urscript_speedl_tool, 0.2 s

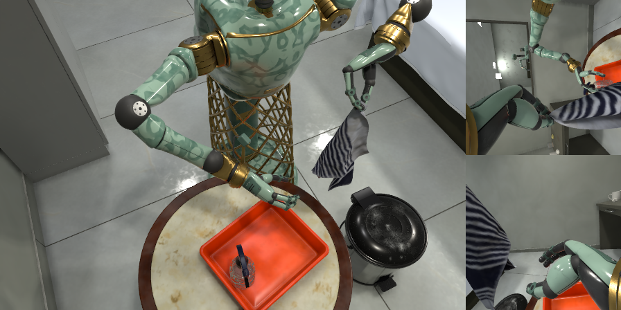R 105 836 455, 82 50 28, 35 -5 -94, 42, tips 12 12 105, 18 67 106, 4 67 106. L 221 580 498, 0 70 -72, 98 13 13, 0, tips 13 -33 105, 17 -42 105, 4 -39 106. Camera 1607, -3 83 55, 100 4 0

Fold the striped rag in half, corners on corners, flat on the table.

speedl(in_tool([-0.007, -0.009, 0.003, -0.02, -0.03, 0.05]), a=5) # right
rq_move(121) # right
set_thumb([0.000, 0.000, 0.000]) # right
set_index([0.000, 0.000, 0.000]) # right
set_middle([0.000, 0.000, 0.000]) # right
speedl(in_tool([0.012, 0.005, 0.010, -0.29, 0.07, -0.16]), a=5) # left
rq_move(255) # left
set_thumb([0.000, 0.000, 0.000]) # left
set_index([0.000, 0.000, 0.000]) # left
set_middle([0.000, 0.000, 0.000]) # left
